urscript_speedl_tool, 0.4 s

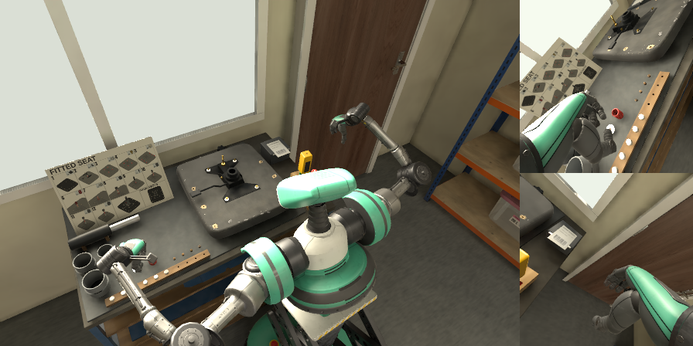R 373 899 1146, 13 99 5, -39 0 92, 62, tips 15 9 124, 21 85 126, 4 86 125, -12 86 122, -28 87 110. L -387 1006 567, -1 100 0, 3 0 -100, 10, tips 17 -29 106, 18 -65 107, 6 -43 74, -10 -40 66, -21 -39 59. Base. Camera 1914, 1 71 71, 100 -2 0

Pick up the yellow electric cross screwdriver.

speedl(in_tool([0.000, 0.000, 0.000, 0.00, 0.00, 0.00]), a=5) # right
rq_move(90) # right
set_thumb([0.000, 0.000, 0.000]) # right
set_index([0.000, 0.000, 0.000]) # right
set_middle([0.000, 0.000, 0.000]) # right
set_ring([0.000, 0.000, 0.000]) # right
set_little([0.000, 0.000, 0.000]) # right
speedl(in_tool([0.000, 0.000, 0.000, 0.00, 0.00, 0.00]), a=5) # left
rq_move(228) # left
set_thumb([0.000, 0.000, 0.000]) # left
set_index([0.000, 0.000, 0.000]) # left
set_middle([0.000, 0.000, 0.000]) # left
set_ring([0.000, 0.000, 0.000]) # left
set_little([0.000, 0.000, 0.000]) # left
set_base([-0.003, 0.246, -0.001])
